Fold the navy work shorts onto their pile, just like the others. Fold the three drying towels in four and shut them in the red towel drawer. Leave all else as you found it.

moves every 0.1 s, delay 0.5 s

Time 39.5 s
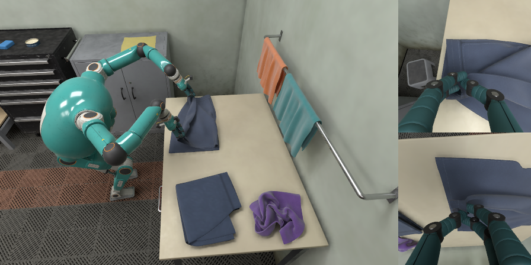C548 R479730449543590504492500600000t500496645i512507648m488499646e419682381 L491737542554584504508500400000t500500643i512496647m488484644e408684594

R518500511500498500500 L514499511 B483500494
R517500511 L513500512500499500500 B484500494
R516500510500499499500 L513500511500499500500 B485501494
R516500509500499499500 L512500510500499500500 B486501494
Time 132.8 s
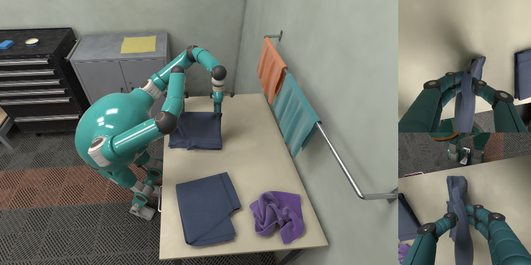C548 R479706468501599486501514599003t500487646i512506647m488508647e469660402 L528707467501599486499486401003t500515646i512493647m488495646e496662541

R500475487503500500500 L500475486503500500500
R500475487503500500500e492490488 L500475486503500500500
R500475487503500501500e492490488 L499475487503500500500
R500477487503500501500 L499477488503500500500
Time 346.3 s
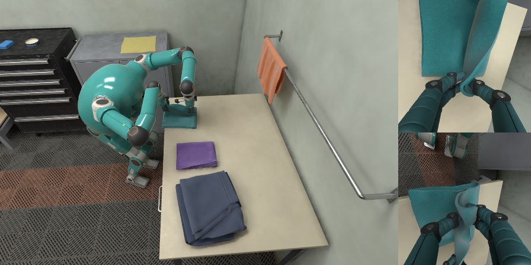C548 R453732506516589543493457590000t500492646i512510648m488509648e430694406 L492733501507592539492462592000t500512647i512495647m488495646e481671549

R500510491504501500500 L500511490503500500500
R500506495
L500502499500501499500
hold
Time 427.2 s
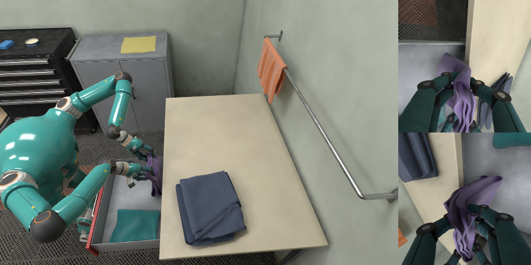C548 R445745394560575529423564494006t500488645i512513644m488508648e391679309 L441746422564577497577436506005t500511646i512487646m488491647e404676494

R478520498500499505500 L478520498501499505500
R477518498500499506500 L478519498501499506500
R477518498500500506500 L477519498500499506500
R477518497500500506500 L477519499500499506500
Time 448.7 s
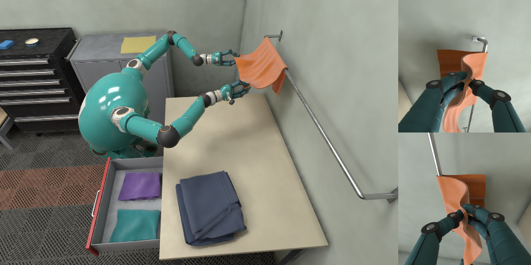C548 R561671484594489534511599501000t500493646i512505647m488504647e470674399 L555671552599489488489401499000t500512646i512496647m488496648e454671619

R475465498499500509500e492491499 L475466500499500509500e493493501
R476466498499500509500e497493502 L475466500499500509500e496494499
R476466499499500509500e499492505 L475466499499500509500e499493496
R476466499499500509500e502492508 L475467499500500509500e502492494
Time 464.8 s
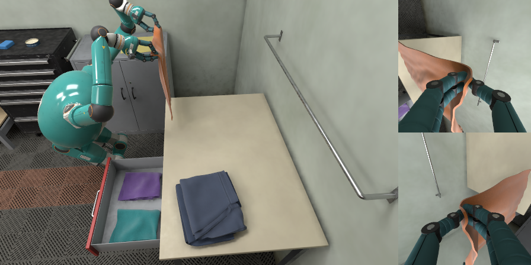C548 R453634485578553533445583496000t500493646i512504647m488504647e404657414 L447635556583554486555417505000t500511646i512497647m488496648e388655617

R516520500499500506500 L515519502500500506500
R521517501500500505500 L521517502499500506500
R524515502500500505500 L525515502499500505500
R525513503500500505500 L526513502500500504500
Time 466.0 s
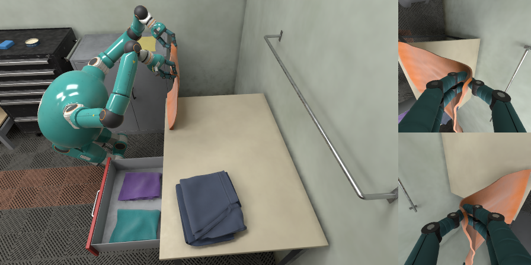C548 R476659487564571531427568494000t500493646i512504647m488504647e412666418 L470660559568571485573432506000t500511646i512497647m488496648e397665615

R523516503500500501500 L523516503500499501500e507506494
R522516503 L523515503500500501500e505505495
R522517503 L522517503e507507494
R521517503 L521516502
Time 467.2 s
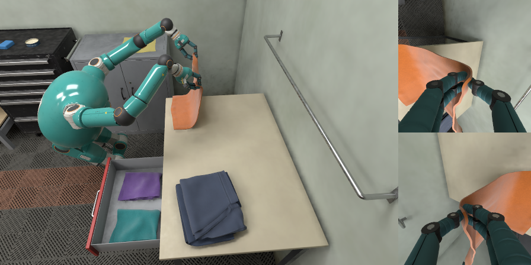C548 R504679491561573531425566493000t500493646i512504647m488504647e421675429 L498680563566574484575434506000t500511646i512497647m488496648e406675608

R516523501500501497500 L516522502500500498500
R516523501 L516522502500500497500
R515523502501500498500 L515523503501500497500
R514523503501500497500 L514524502501500497500
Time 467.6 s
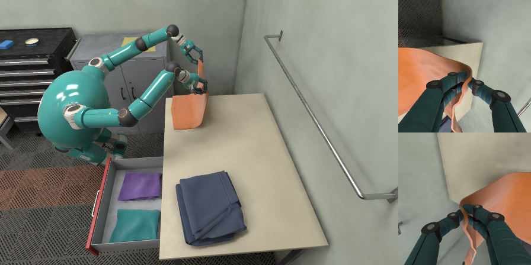C548 R513689492563571532427568494000t500493646i512504647m488504647e423680431 L507690564568572485573432506000t500511646i512497647m488496648e409680606

R513522501500500497500 L513522501500500497500
R511520501500500498500 L511520501e501508501
R508516501500500498500 L508516501500499498500
R505512501 L506511501
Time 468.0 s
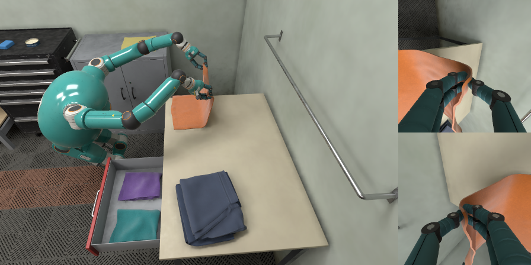C548 R519698493565569531429570494000t500493646i512504647m488504647e425686433 L513698565570570485571430506000t500511646i512497647m488496648e410685606

L503506501500500499500
R501502500
hold
R500500500
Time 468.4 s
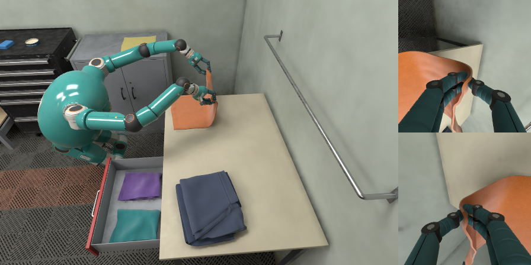C548 R524706493568567531431572494000t500493646i512504647m488504647e426691433 L518707565572567485569427506000t500511646i512497647m488496648e411689605

hold
hold
hold
R501499500 L501499500
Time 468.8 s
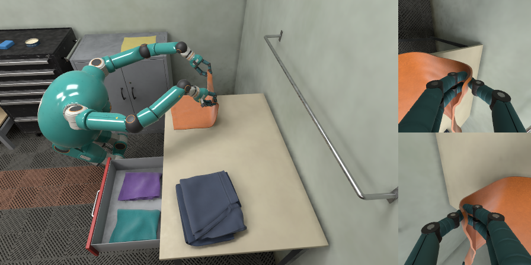C548 R524708493568566531432573494000t500493646i512504647m488504647e426692434 L518708565573567485568427506000t500511646i512497647m488496648e411690606

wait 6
R494499499e497495492 L493499499
R487497498e496496487 L486497498500500501500
R479496497e494497480 L479496499
R475497497500500501500 L475497497500500501500
R474500496500500502500 L473500497500500502500
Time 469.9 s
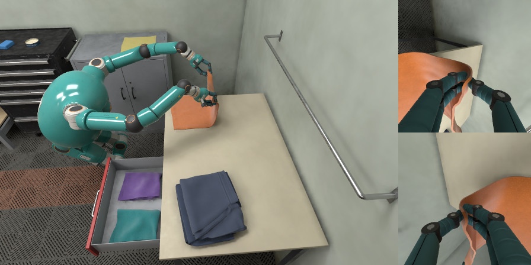C548 R525707493568566531432573494000t500493646i512504647m488504647e427692434 L519708565573567485568427506000t500511646i512497647m488496648e411690605

R475497497500500502500 L473497497
R475503496500500503500 L473504497500500503500
R476506496 L474507497
R476509495500499503500 L475509496499501503500
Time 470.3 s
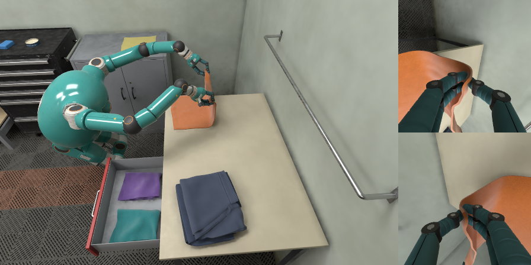C548 R517707492568567531431573494000t500493646i512504647m488504647e424690426 L510708564572568486569428506000t500511646i512497647m488496648e408690611

R476511496 L475511496499501503500e489499514
R477512496500500503500 L475512497500500503500
R478512497500500503500 L476513497500500503500
R478514497499500504500 L476515497500500504500
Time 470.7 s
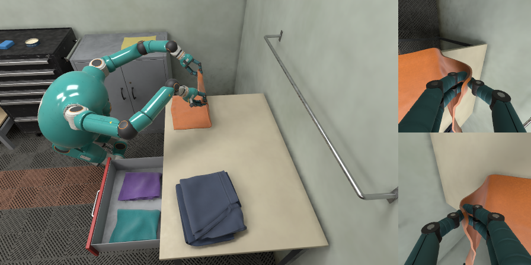C548 R507707491566568531430571495000t500493646i512504647m488504647e421690419 L500708563571569486570429506000t500511646i512497647m488496648e404690618

R479514497499500504500 L477515497500500504500
R480515497500500504500 L478515497500500503500
R480517496500500503500 L479517498500500504500
R481518497500500503500 L480518498499500504500
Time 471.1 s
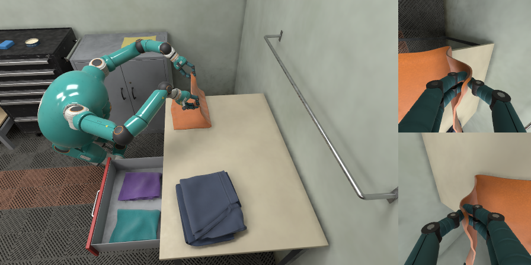C548 R497711489564570531428569494000t500493646i512504647m488505647e417691412 L489712562569571485572431506000t500511646i512497647m488496648e399690623

R482518497500500504500 L480519497499500504500
R482518498500499504500 L481519497500501504500
R482519498499500504500 L481519498500501504500
R483520498499500505500 L482520499500500505500
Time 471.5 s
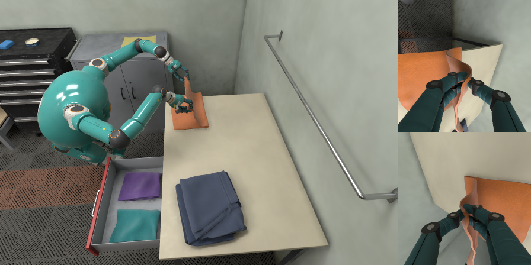C548 R488718488560573531424565494000t500493646i512504647m488505647e414693407 L479719560565574485575435507000t500510646i512497647m488496648e396692627

R484521498499500505500 L483521498500500505500
R485522498500500505500 L484522498499500505500
R485522498500500505500 L485522498499500505500
R487521498500500505500 L487521499500500505500
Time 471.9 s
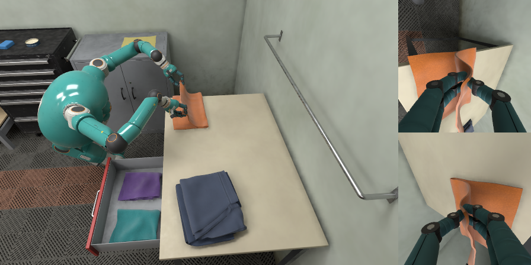C548 R480726487557576531421561494000t500493646i512504647m488504647e412695404 L471727559561578484579439506000t500510646i512497647m488496648e394694630

R490519499500500504500 L489520499500500504500
R492516500499500504500 L492516499500500504500
R495511500 L495511500500500503500
R497506500 L498506500
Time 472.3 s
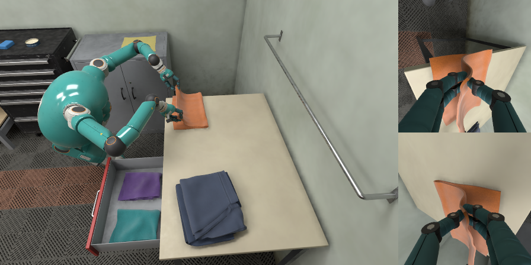C548 R473735486551580530417556493000t500493646i512504647m488504647e410697401 L463736559556581484583445507000t500510646i512497647m488496648e392697632

R499502500500500501500
hold
hold
Rt500523487i500483491m500482491 Lt500476487i500519490m500520489
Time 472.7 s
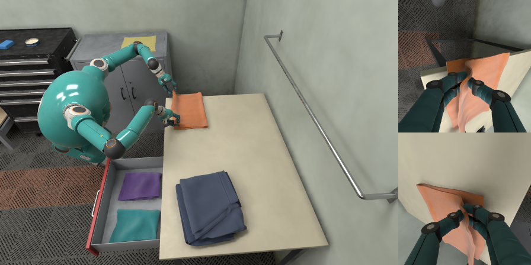C548 R469743485547583529414551493000t500493646i512504647m488504647e410699401 L459744558551585484586450507000t500510646i512497647m488496648e392699632

R499499499t500512492i500493495m500492495 L499499500t500486492i500508494m500509493
Rt500491498i500512499m500512499 Lt500506498i500487499m500488498
R499498500t500480500i500524500m500524500 L499498500t500521500i500473500m500474499
R498498500t500475501i500523501m500523500 L498498500t500524501i500474500m500475500
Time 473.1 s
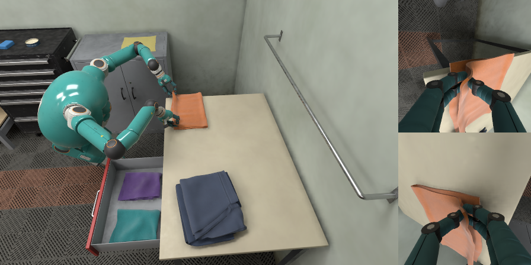C548 R468744485546584529414550493000t500493646i512504647m488504647e410700401 L458745558550585484586450507000t500510646i512497647m488496648e392699632

R497498500t500480501i500519500m500519500 L497497500i500481500m500481500
R497497500t500490500i500509500m500509500 L497497500t500507500m500492500
R497496500 L497496500i500497500e499494500
R496496500 L496496500
R495496499 L495495499
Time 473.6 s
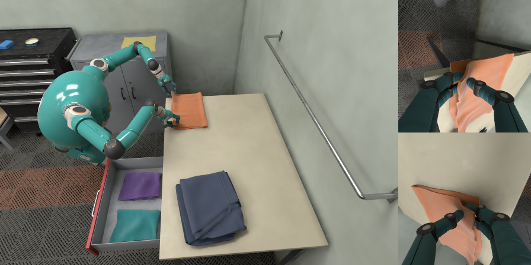C548 R468743485546584529414550493021t500481645i512519646m488519646e409699401 L458744558550585484586450507024t500522645i512481647m488480647e391699632

R495494499 L495495499
R495493499 L495493500
R495491500 L494491500
R494488500 L494488499
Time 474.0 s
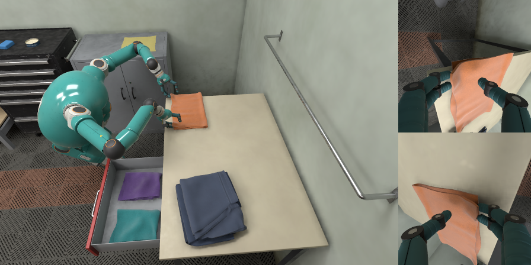C548 R466742485546584529414550493048t500467645i512531646m488532646e409699400 L457743558550585484586450507048t500533645i512468646m488468647e391697633

R495484500 L496484499
R497482500e499489499 L497482500
R499483500 L499482500
R500485500 L500485500
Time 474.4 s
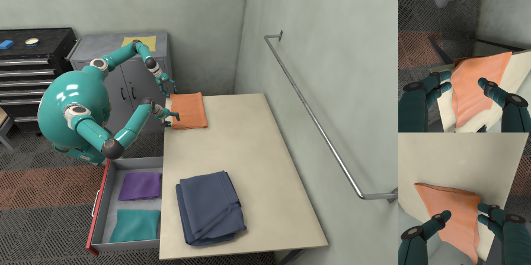C548 R464738485546584529414550493048t500467645i512531646m488532646e408697399 L454740558550585484586450507048t500533645i512468646m488468647e390696633

R501491500 L500492500
L500497500
hold
hold
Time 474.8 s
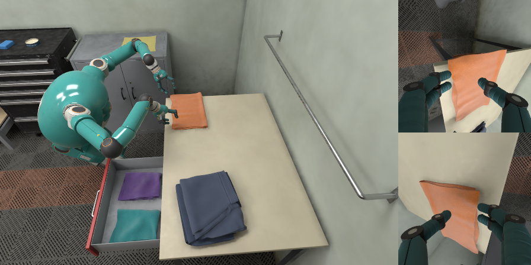C548 R462731485546584529414550493048t500467645i512531646m488532646e408693399 L453732558550585484586450507048t500533645i512468646m488468647e390692633

hold
hold
hold
R500501499
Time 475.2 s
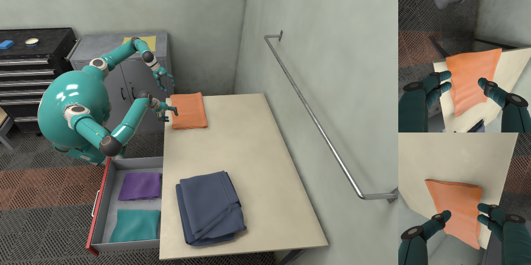C548 R463729485546584530414550493048t500467645i512531646m488532646e408692400 L453730558550585484586450507048t500533645i512468646m488468647e390692633

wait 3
B503501498
B511506490
B522512480
B534517470
R502501502 B544522462
B551525455
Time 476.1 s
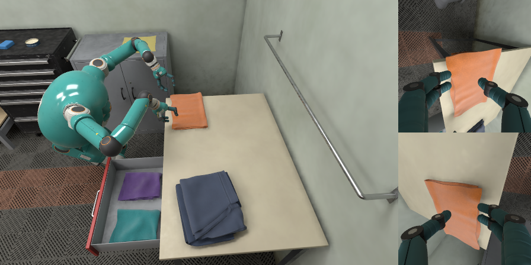C548 R463729485546584529414550493048t500467645i512531646m488532646e408692399 L453730558550585484586450507048t500533645i512468646m488468647e390692633

B556527451
B557528449
B556528450
B553526453
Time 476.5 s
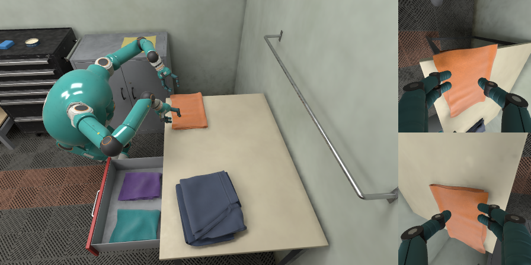C548 R471729481548584526413550499048t500467645i512531646m488532646e411692400 L466730555549585480587450501048t500533645i512468646m488468647e413692634

B547523459
B538519466
B528515474
B517509484
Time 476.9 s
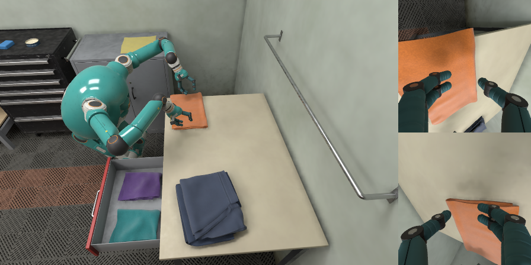C548 R488729472551584519414550512048t500467645i512531646m488532646e417692401 L494730546546585473586450489048t500533645i512468646m488468647e454692632

hold
hold
hold
hold
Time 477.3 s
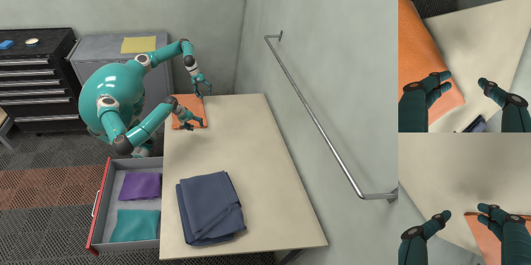C548 R502729463553584513416550522048t500467645i512531646m488532646e422692401 L517731535542585468584451478048t500533645i512468646m488468647e483692627

hold
hold
hold
R496499506500502500500t500498500i500503500m500502500 L499499503499497502500t500502500i500498500m500498500
